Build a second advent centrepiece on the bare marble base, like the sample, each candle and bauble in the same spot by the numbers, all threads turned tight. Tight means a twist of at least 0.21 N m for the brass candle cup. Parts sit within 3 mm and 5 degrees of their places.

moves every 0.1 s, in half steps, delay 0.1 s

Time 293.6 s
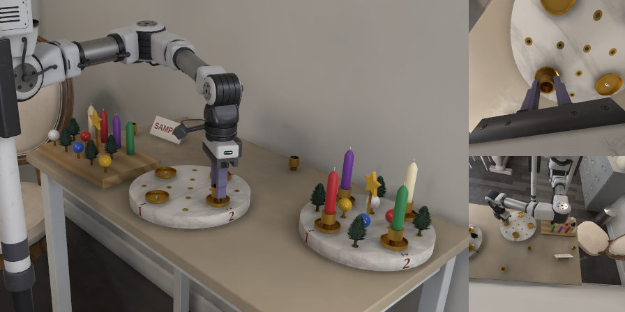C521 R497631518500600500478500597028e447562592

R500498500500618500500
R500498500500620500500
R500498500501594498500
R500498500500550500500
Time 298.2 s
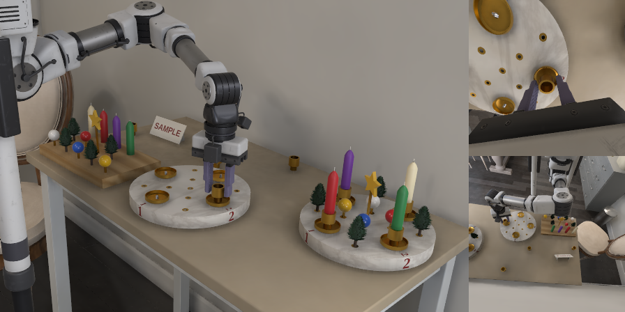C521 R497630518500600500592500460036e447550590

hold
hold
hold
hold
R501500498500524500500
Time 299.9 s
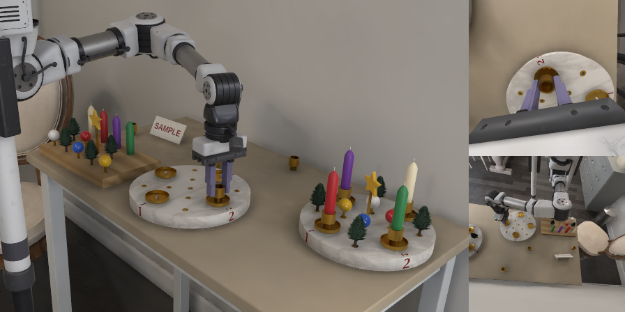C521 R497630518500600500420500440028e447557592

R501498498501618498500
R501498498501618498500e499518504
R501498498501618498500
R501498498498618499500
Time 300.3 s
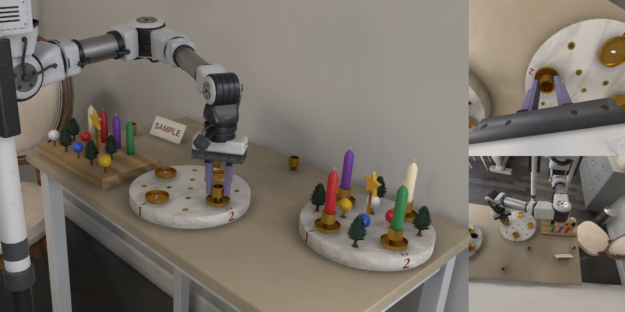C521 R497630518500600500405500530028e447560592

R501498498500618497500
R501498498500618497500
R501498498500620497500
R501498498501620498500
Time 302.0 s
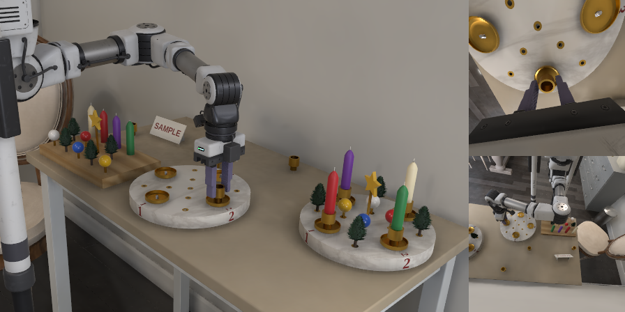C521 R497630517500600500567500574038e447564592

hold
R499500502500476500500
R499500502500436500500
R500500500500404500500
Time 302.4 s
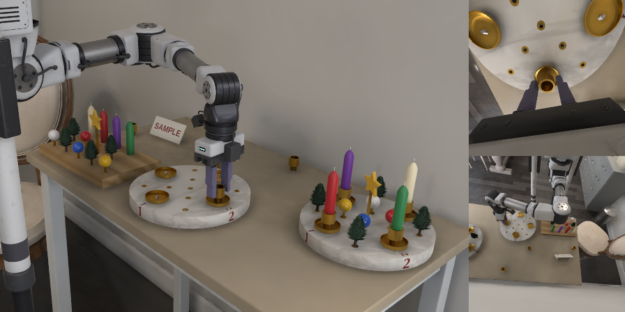C521 R497630517500600500558500582036e447564593

R500500500499392502500
R500500500499390502500
R500500500499390502500e500500500
R500500500499392502500
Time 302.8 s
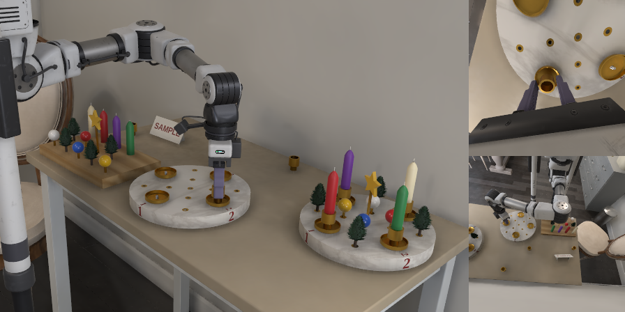C521 R497630518500600500486500599036e447562592

R500500500499392502500
R500500500499390502500
R500500500499390502500
R500500500500390500500
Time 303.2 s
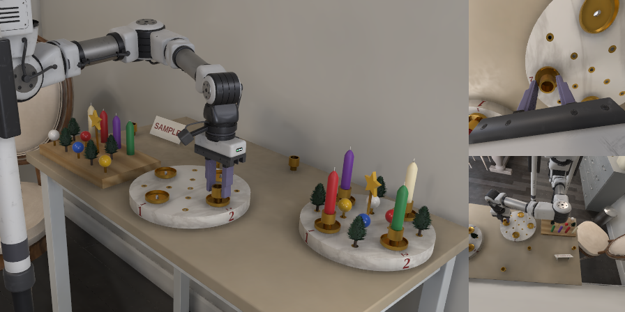C521 R497630517500600500421500561036e447561592

R500500500500392500500
R500500500499392502500
R500500500499390502500
R500500500499390502500
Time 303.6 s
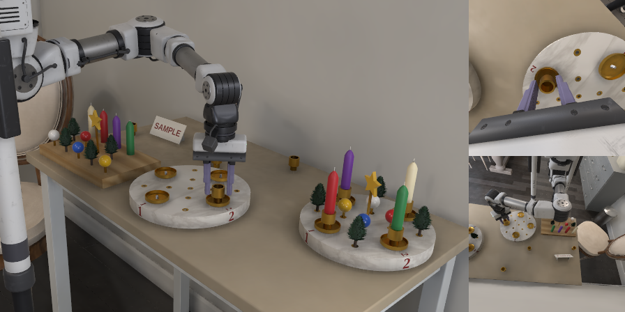C521 R497630517500600500401500489036e447559592

R500500500499392502500e499498502
R500500500499392502500
R500500500500390500500
R500500500500390500500
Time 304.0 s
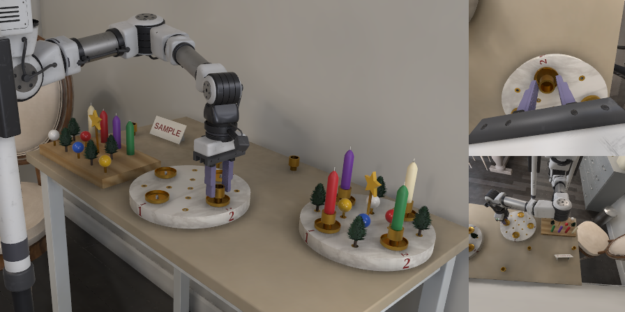C521 R497630518500600500437500423036e447558592

R500500500499390502500
R500500500499392502500
R500500500499392502500
R500500500500390500500
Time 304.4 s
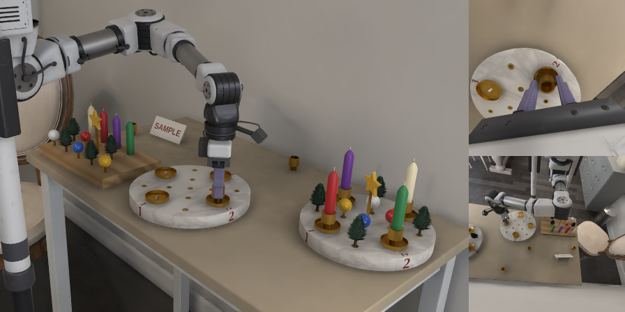C521 R497630518500600500509500400036e447555591

R500500500500390500500
R500500500499392502500
R500500500499392502500
R500500500499414502500
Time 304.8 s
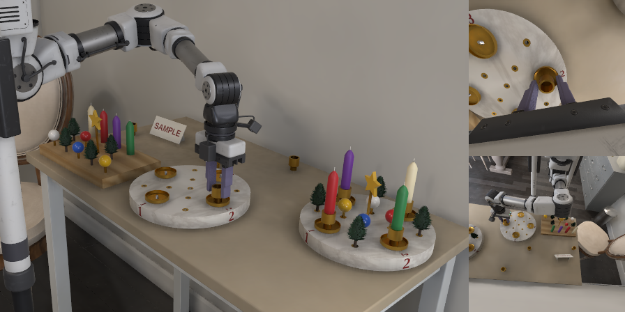C521 R497630518500600500576500435036e447552590

R500498500500454500500
R500500500
hold
R500500500500500500464
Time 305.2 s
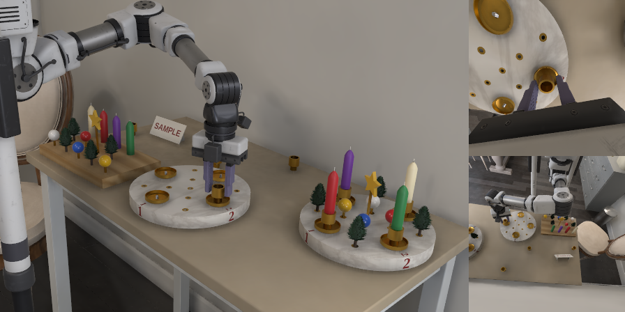C521 R497630518500600500592500460036e447550590

hold
R500500500
hold
hold
R501500498500502500500
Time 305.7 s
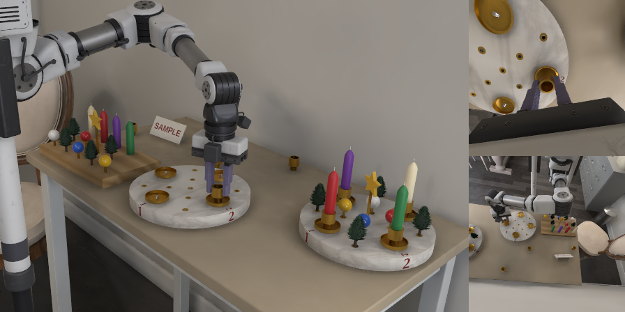C521 R497630518500600500592500461028e447550590

R501500498500526500500
R501500498500570500500
R501500498501604498500e501522506
R501500498501618498500
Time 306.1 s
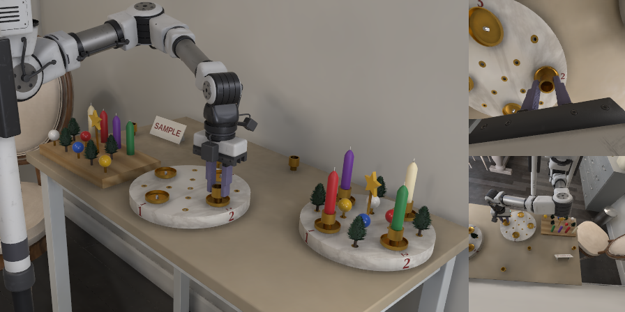C521 R497630518500600500576500434028e447551590

R501500498500620497500
R501500498498620499500
R501500498500620497500
R501500498500618497500
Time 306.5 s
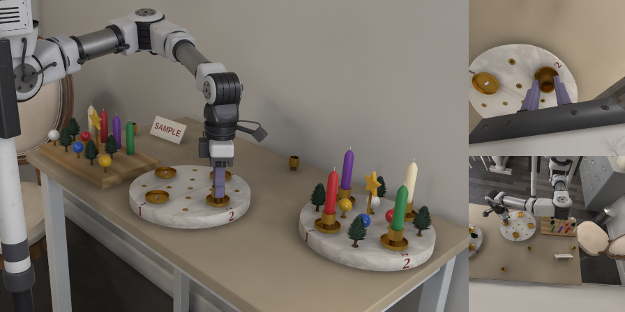C521 R497630518500600500502500400027e447555591

R501500498500618497500
R501500498500618500500
R501500498501618498500
R501500498501620498500
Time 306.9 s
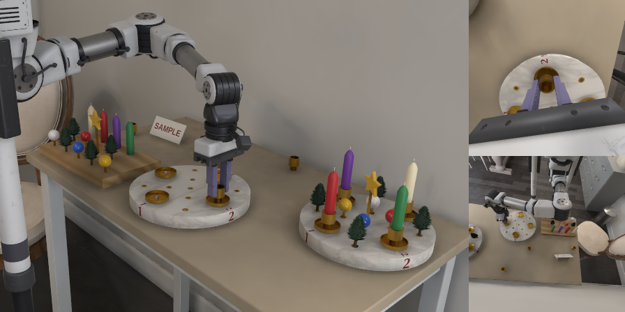C521 R497630518500600500427500432027e447557592

R501500498500620497500
R501500498500618497500
R501500498501618498500
R501500498501618498500
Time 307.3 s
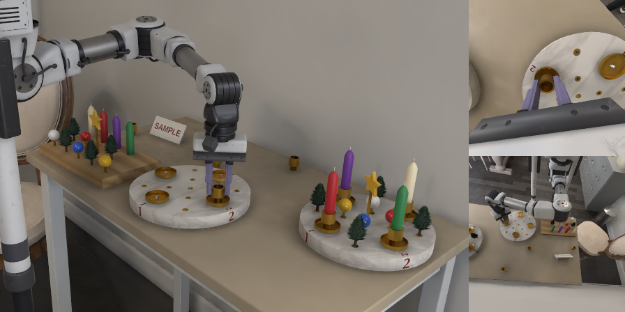C521 R497630518500600500400500508027e447559592

R501500498500620497500
R501500498500620497500
R501500498500618497500
R501500498500618497500
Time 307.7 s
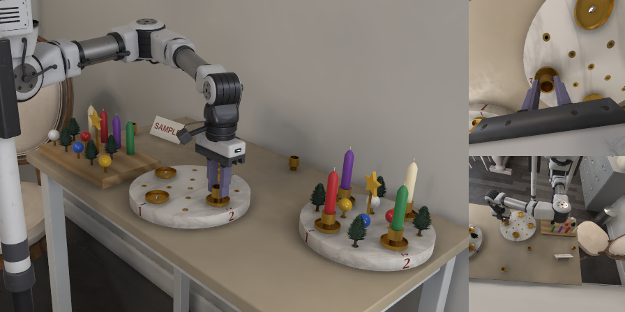C521 R497630518500600500440499580027e447561592

R501500498500618497500
R501500498500620497500
R501500498498620499500
R501500498498618499500
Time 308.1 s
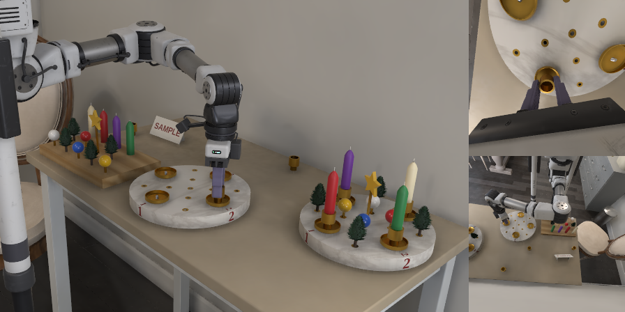C521 R497630518500600500519500598027e447562592

R501500498500592497500
R501500498498550499500
hold
hold
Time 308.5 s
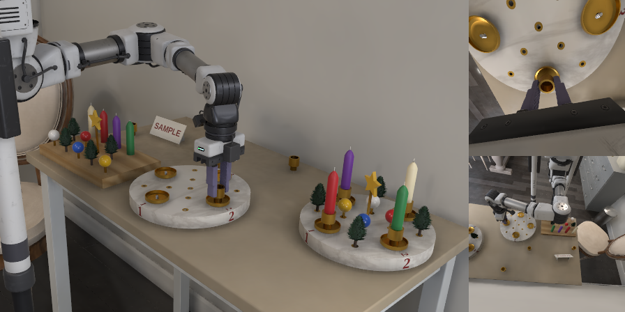C521 R497630518500600500566500575027e447563592

hold
R501498498500498500510
R501498498500498500508
hold
hold
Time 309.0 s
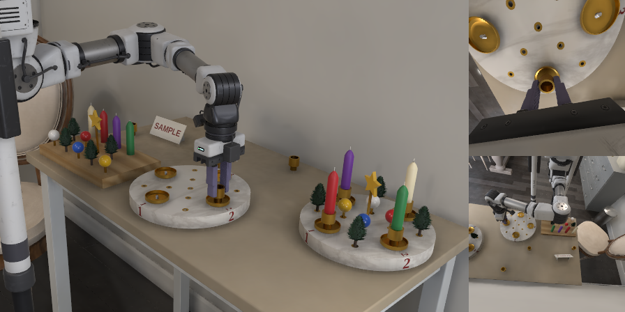C521 R497630518500600500566500575028e447563592

R500500500
hold
R500500500500476500500e500506500
R500500500500432500500
R500500500499398502500
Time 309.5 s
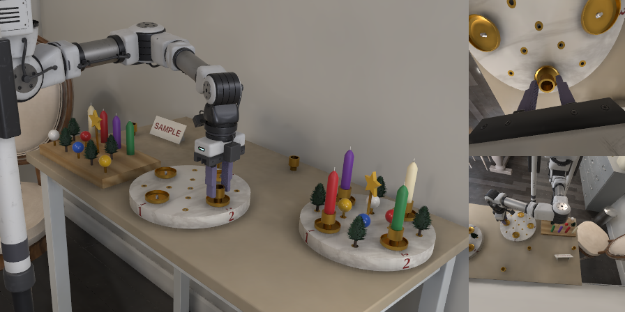C521 R497630517500600500562500578035e447563592

R500500500499386502500
R500500500500384500500
R500500500500384500500
R500500500499384502500e500496500
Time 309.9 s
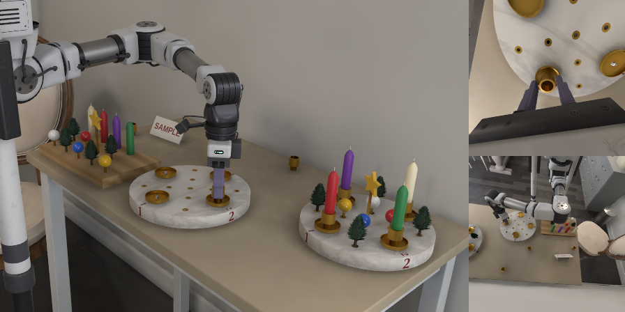C521 R497630517500600500491500600035e447562592

R499500502499384502500
R500500500499384502500
R500500500500384500500
R500500500500384500500
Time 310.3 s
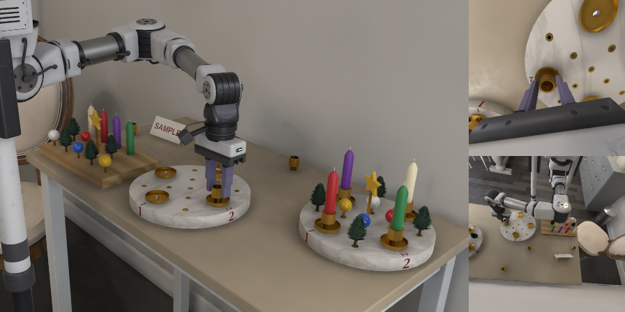C521 R497630518500600500428500569035e447561592

R500500500499384502500e499498502
R500500500499384502500
R500500500499384502500
R500500500500384500500
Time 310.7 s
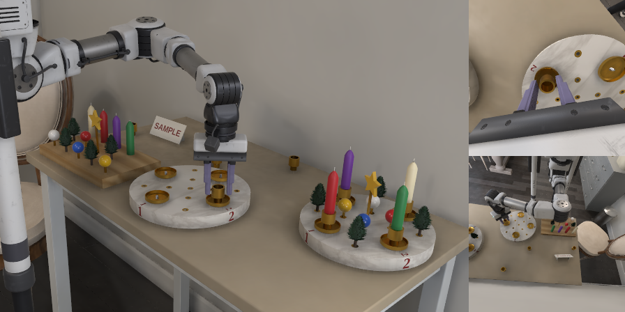C521 R497630518500600500401500484035e447560592

R500500500500384500500
R500500500500384500500
R500500500499384502500
R500500500499384502500
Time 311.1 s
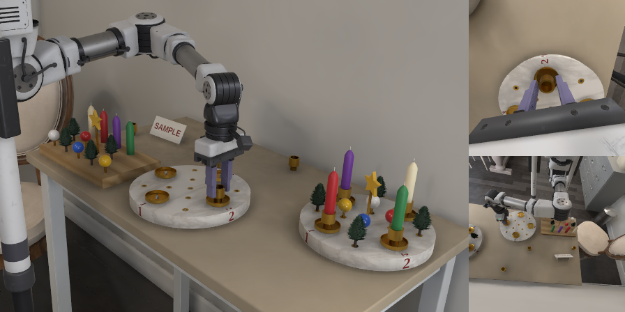C521 R497630518500600500445500417035e447557591

R500500500500384500500
R500500500500384500500e500490497
R500500500500384500500
R500500500499384502500
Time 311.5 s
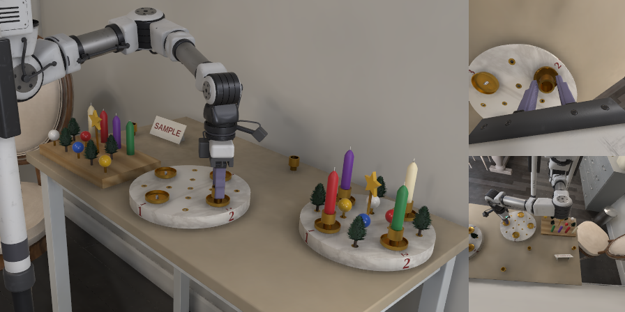C521 R497630517500600500523500403035e447554591

R500500500499384502500
R500500500499408502500
R500500500500452500500
hold
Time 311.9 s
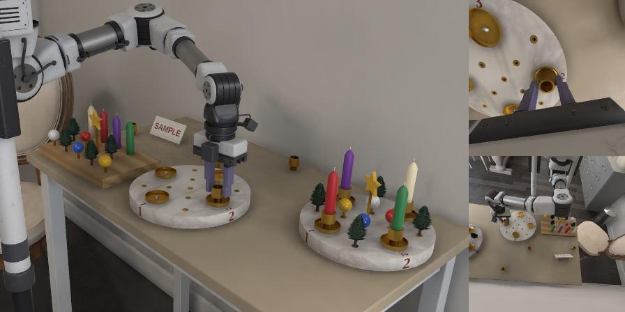C521 R497630518500600500584500446035e447552590

hold
R500500500500502500464
hold
hold
hold
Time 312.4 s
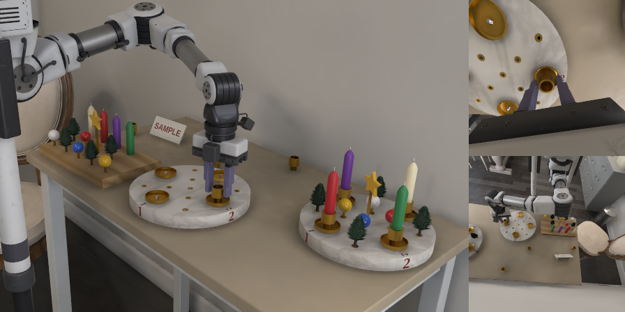C521 R497630518500600500587500451035e447551590

hold
hold
hold
hold
R501500498500522500500
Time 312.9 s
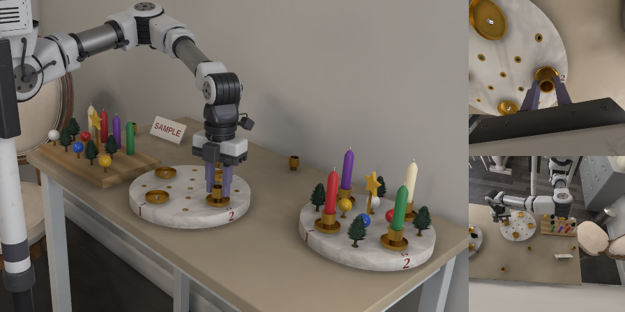C521 R497630518500600500587500451028e447551590

R501500498500564500500
R501500498501598498500
R501500498500612497500
R501500498500614497500
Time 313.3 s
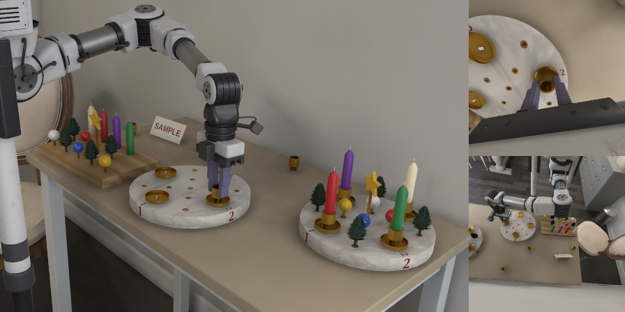C521 R497630518500600501555501416028e447553590

R501500498498614499500
R501498498498612499500
R501498498500612497500
R501498498500612497500
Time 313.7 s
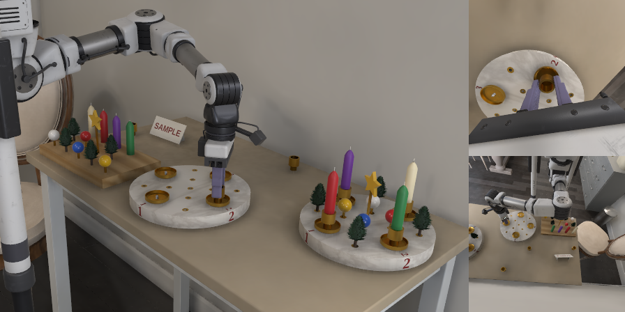C521 R497630518500600500479500402028e447555591

R501498498500614500500
R501498498500614500500
R501498498501614498500
R501498498500612497500
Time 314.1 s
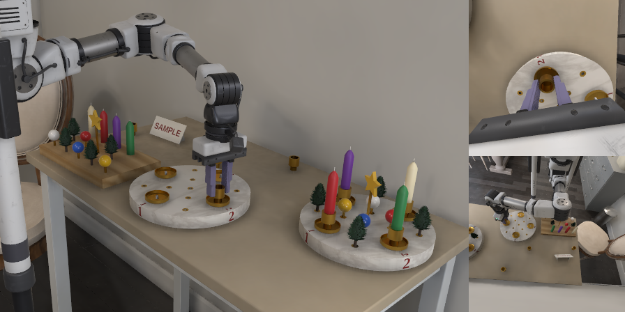C521 R497630518499600500415500447028e447558591

R501498498498612499500
R501498498500612500500
R501498498501614498500
R501498498500614497500
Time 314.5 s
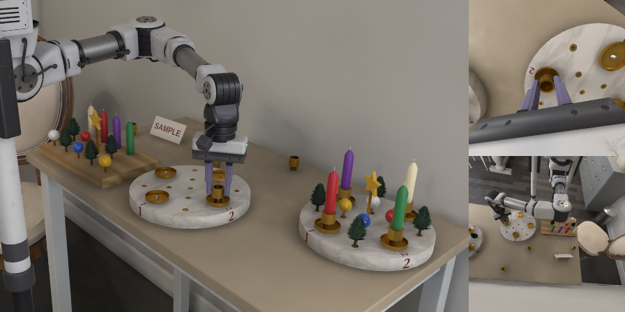C521 R497630518500600500401500513028e447560592

R501498498498612499500
R501498498498612499500
R501498498500612497500
R501498498500612497500
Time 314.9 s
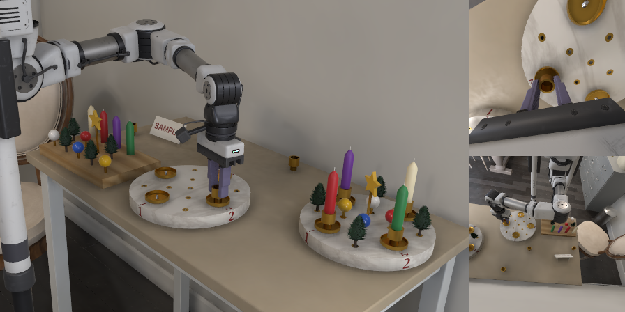C521 R497630518499600500448500585028e447561592

R501498498500612497500
R501498498501614498500
R501498498501614498500
R501498498500590500500
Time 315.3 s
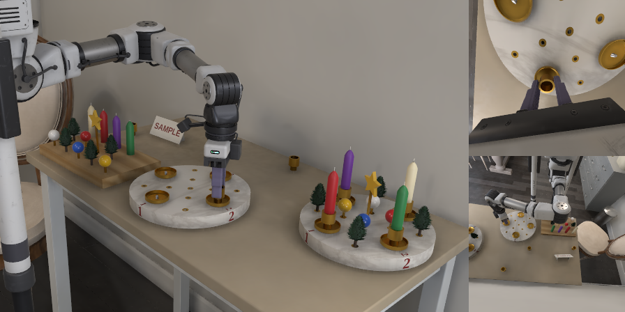C521 R497630518500600501525499597028e447562592

R498498499498546499500
hold
hold
R500498500499520502500
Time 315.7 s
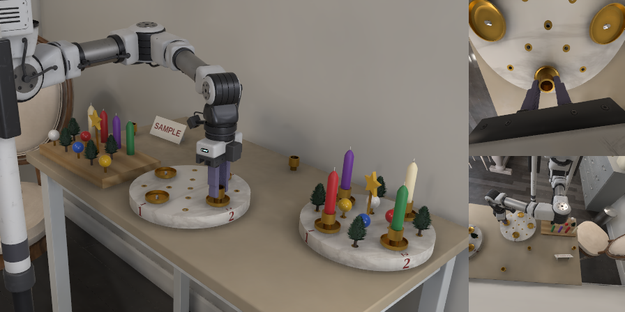C521 R497630518501600500552499585028e447563592

R500498500500536500500
R500500500500530500500
R500500500500514500500
hold
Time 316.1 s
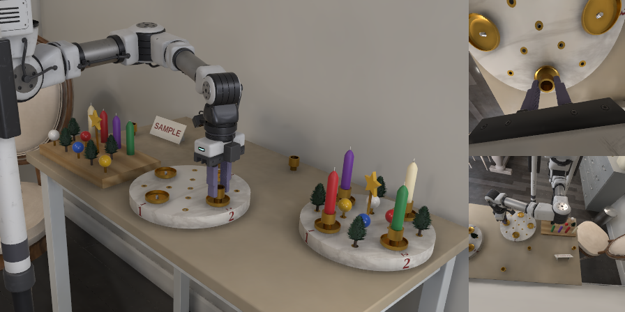C521 R497630517500600500565500576028e447563592

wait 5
R500502500
hold
hold
R500502500500510500500
R500502500500518500500
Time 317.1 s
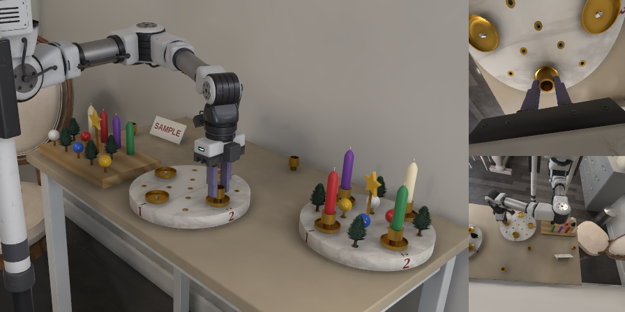C521 R497630517500600500566500575028e447563592

R500502500500516500500
hold
hold
R500500500500502500510
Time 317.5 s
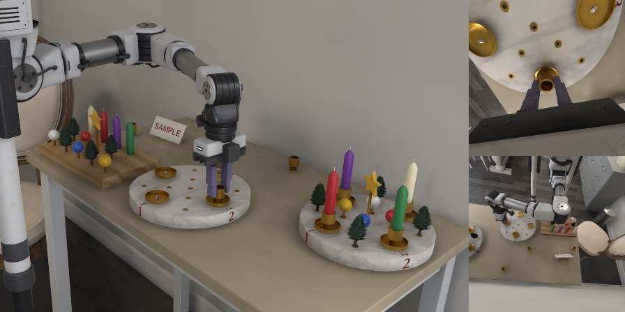C521 R497630517500600500572500570028e447563592

R500500500500502500508
hold
hold
hold
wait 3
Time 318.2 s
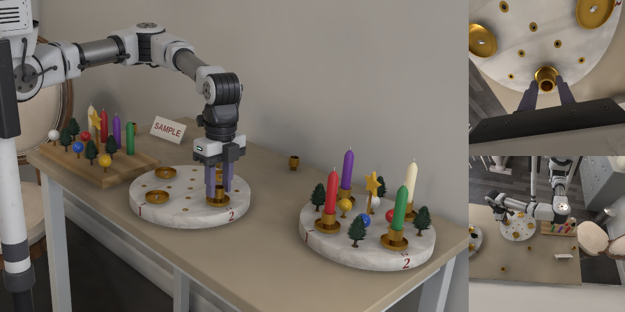C521 R497630517500600500572500569036e447563592

R500500500500460500500e501504498
R500500500499422502500
R500500500499404502500
R500500500500408500500
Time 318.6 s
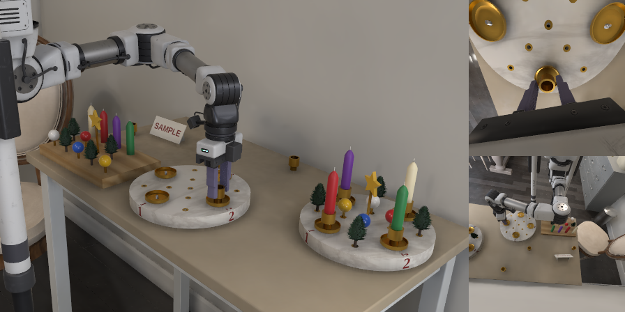C521 R497630517500600500545500589036e447564592

R500500500500440500500
R500500500500476500500
hold
R500500500500500500464
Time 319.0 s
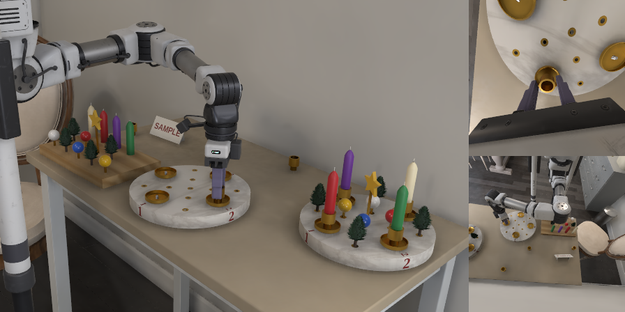C521 R497630517500600500511500599036e447563592

hold
hold
hold
hold
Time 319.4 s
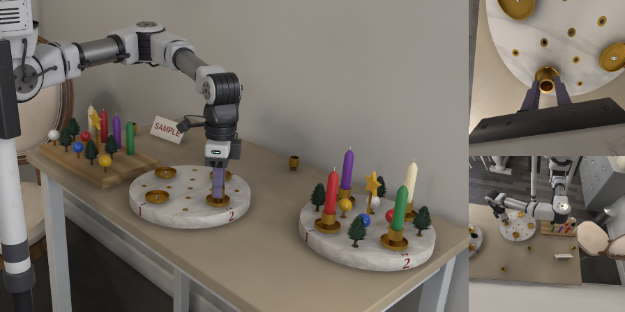C521 R497630518500600500511500599028e447563592

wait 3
R500500500500516500500
R500500500500528500500
R500500500500526500500
hold
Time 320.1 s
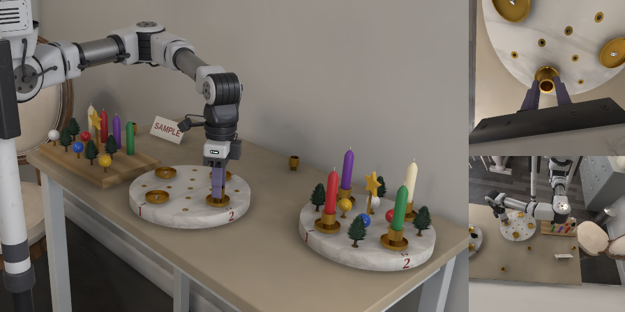C521 R497630518500600500519500598028e447563592

hold
hold
R500500500500510500500
R500500500500518500500
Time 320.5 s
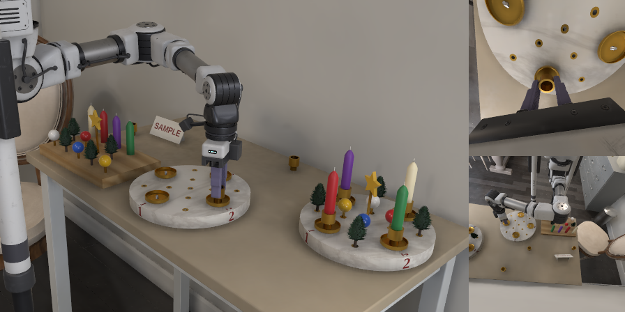C521 R497630518500600500524500597028e447563592

R500500500500516500500
hold
hold
R500500500500512500500
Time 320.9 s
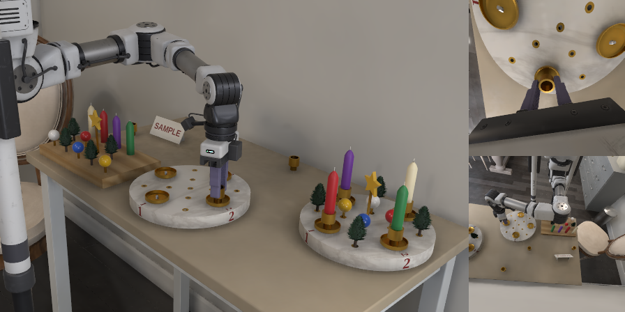C521 R497630518500600500532500595028e447563592

R500500500500520500500
R500500500500516500500
hold
hold
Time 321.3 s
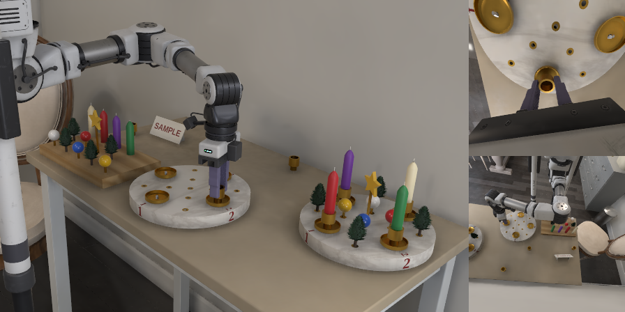C521 R497630518500600500540500591028e447563592

R500500500500502500514
hold
hold
hold
hold
